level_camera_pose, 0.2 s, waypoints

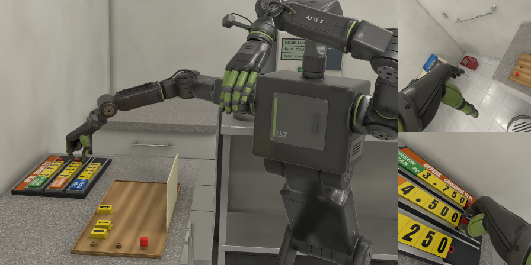R -410 635 1883, 0 100 -1, -100 0 10, 4, tips 16 33 124, 16 60 125, 7 45 63, -10 43 57, -22 41 52. L 95 268 1223, 0 100 0, 56 0 83, 96, tips 15 12 123, 21 -106 124, 4 -106 125, -13 -107 122, -28 -104 102. Base. Camera 671, 1 27 96, 100 -3 0
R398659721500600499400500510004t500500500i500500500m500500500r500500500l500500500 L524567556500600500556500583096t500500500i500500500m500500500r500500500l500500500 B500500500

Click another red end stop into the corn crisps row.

R398661721500600499400501510000t504534485i506467484l500500499
